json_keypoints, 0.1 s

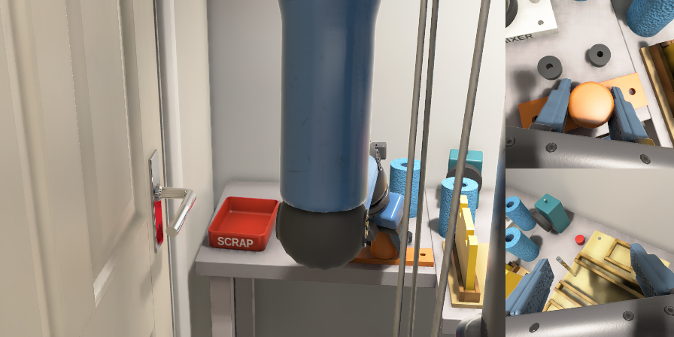R 580 -234 196, 60 49 -63, 63 -78 -1, 94. L 470 136 27, 54 -25 -80, -42 -91 0, 45. Base. Camera -775 181 666, 91 13 -38, 13 -99 -1
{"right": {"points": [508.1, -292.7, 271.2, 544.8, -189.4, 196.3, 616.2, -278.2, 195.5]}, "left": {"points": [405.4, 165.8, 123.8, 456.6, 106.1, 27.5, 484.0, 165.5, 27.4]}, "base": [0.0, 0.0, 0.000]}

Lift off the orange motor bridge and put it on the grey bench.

{"right": {"points": [508.4, -292.7, 271.0, 545.0, -189.4, 196.1, 616.5, -278.2, 195.3]}, "left": {"points": [405.5, 165.7, 123.0, 458.2, 110.6, 26.3, 481.5, 161.0, 26.2]}, "base": [0.0, -0.1, 0.000]}
